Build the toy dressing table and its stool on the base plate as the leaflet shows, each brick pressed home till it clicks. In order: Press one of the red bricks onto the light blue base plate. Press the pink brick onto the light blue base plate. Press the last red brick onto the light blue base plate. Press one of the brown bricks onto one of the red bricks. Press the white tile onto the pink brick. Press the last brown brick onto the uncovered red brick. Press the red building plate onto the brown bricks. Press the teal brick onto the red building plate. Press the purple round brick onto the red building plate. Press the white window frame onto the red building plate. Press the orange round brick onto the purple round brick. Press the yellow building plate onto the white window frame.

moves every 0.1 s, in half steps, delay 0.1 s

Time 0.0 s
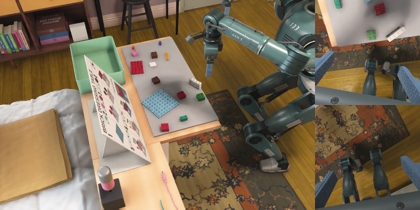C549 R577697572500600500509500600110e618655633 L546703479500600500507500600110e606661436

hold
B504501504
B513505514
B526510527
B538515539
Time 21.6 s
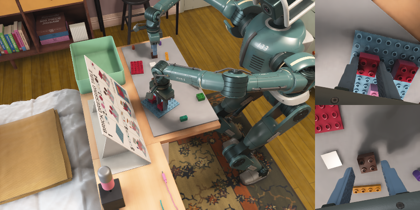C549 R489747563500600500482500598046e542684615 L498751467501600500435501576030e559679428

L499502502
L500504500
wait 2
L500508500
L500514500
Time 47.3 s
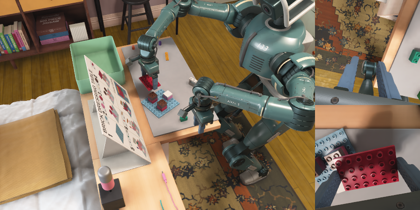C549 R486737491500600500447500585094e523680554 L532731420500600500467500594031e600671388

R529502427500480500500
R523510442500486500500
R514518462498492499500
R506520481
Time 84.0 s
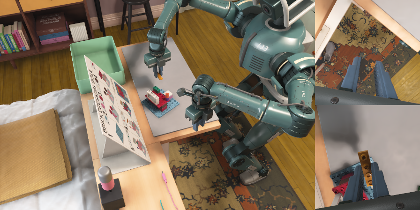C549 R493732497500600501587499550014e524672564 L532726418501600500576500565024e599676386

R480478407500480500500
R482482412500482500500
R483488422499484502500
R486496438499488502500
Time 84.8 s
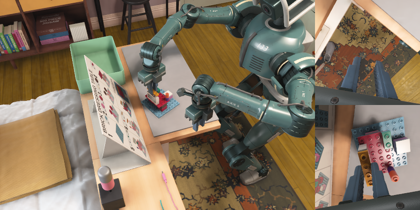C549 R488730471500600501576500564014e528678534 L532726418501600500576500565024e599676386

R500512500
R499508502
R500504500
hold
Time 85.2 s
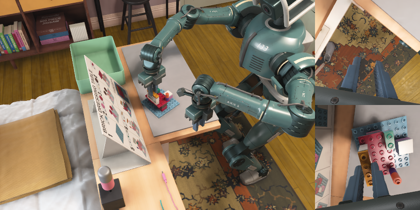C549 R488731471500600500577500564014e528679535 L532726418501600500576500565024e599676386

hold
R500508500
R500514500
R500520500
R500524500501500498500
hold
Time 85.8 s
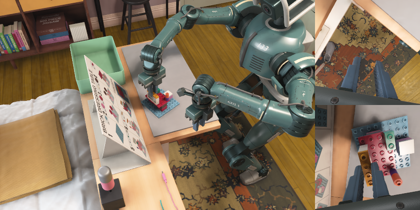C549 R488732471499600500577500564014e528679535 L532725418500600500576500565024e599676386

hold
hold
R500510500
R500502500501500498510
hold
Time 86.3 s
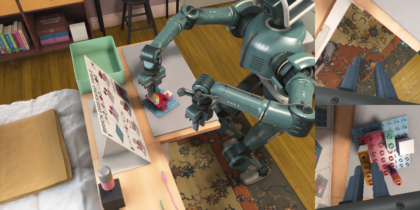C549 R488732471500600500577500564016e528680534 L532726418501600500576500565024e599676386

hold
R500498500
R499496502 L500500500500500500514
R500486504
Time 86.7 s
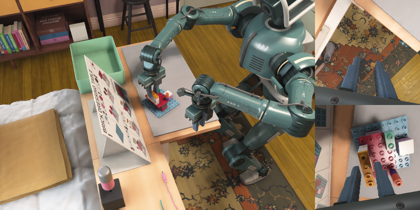C549 R488732471500600501577499564024e528680534 L532726418501600500576500565027e599676386

R500474509500500500520 L500500500500500500526
R499460522
R499452538500500500540 L500500500500500500522
R497450563500500500540e495458563
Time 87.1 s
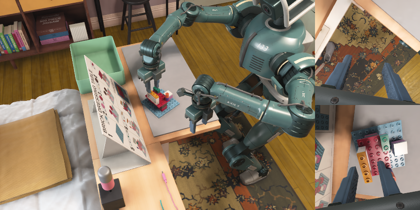C549 R488724476500600500577500564043e527675539 L532726418501600500576500565062e599676386

R498452579500500500540 L500500500500500500520
R497460585500500500540
R497472580501500498540 L500500500500500500520
R497484567501500498540
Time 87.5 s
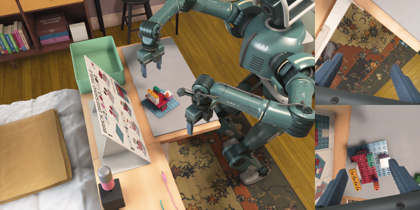C549 R487716493500600500577500564079e526668557 L532726418501600500576500565091e599676386

R498490554 L500500500500500500519
R499496536
R500502521
hold
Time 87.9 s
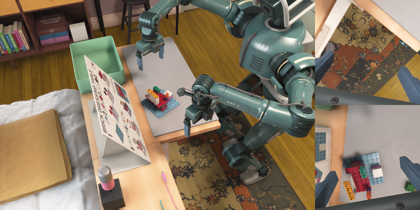C549 R487715502500600500577500564110e526667565 L532726418501600500576500565110e599676386

R499502502
hold
hold
hold
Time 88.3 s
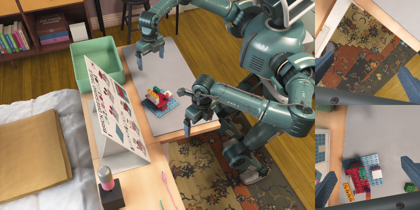C549 R487715502500600500577499564110e526667565 L532726418501600500576500565110e599676386

hold
hold
hold
hold
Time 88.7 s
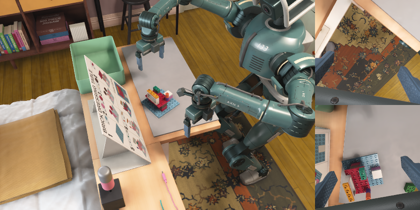C549 R487715502500600501577499564110e526668565 L532726418501600500576500565110e599676386

done
